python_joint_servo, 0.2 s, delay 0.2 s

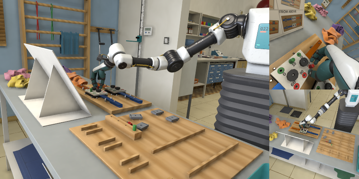R joints 32 43 58 0 -77 67, 448 -692 62, 0 -4 -100, 8 -100 4, 22, tips 15 29 124, 24 65 126, 6 65 126, -10 40 64, -22 39 57. Torso joints 332. Base. Camera 1136 125 315, -75 -61 -24, -64 76 7
arm.servo_j([0.557, 0.742, 1.006, 0.002, -1.348, 1.171])
arm.gripper.move(0.022)
arm.move_thumb(0.015, 0.029, 0.124)
arm.move_index(0.024, 0.065, 0.126)
arm.move_middle(0.006, 0.065, 0.126)
arm.move_ring(-0.010, 0.040, 0.064)
arm.move_little(-0.022, 0.039, 0.057)
torso.move(0.332)
base.move(0.000, 0.000, 0.000)

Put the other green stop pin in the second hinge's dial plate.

arm.servo_j([0.552, 0.731, 1.163, 0.007, -1.477, 1.155])
arm.gripper.move(0.021)
arm.move_middle(0.006, 0.066, 0.126)
arm.move_ring(-0.010, 0.040, 0.066)
arm.move_little(-0.022, 0.039, 0.059)
